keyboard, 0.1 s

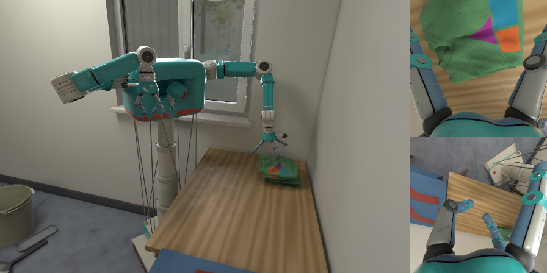R -216 281 938, 0 100 0, 68 0 74, 26, tips 0 -20 123, 96 0 108, 0 20 123, -96 0 108. L 394 603 1274, 16 99 -2, 22 -5 -97, 126, tips 0 103 101, 104 0 100, 0 -102 103, -104 0 100. Base. Camera 1560, 1 38 93, 100 -3 0

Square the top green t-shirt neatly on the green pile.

L> a3 r3 w1 e1
